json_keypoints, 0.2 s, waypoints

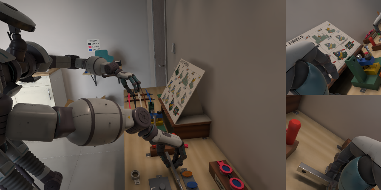R 780 -397 48, 7 0 -100, 100 -1 7, 6, tips 21 44 153, 34 69 154, 9 71 154. L 674 217 177, 36 -34 -87, -64 59 -49, 32, tips 22 -31 153, 33 -84 155, 9 -84 154. Base. Camera 623 -1092 580, 8 95 -31, 99 -10 -6
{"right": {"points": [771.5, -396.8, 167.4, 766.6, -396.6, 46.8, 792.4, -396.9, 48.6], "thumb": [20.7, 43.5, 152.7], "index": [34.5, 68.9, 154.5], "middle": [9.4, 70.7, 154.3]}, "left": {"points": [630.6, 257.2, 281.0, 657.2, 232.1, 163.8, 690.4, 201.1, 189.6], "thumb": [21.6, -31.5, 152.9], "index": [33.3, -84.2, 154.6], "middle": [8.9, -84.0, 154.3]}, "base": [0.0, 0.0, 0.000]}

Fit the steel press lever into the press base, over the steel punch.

{"right": {"points": [766.3, -355.4, 198.8, 764.2, -355.5, 78.4, 784.1, -355.7, 79.7], "thumb": [24.3, 72.1, 141.3], "index": [31.0, 54.5, 148.7], "middle": [8.1, 57.4, 147.6]}, "left": {"points": [629.6, 257.8, 280.7, 656.1, 232.8, 163.4, 689.6, 201.5, 189.5], "thumb": [21.7, -31.1, 153.0], "index": [33.8, -84.4, 154.7], "middle": [8.9, -84.2, 154.3]}, "base": [-0.1, 0.1, 0.000]}
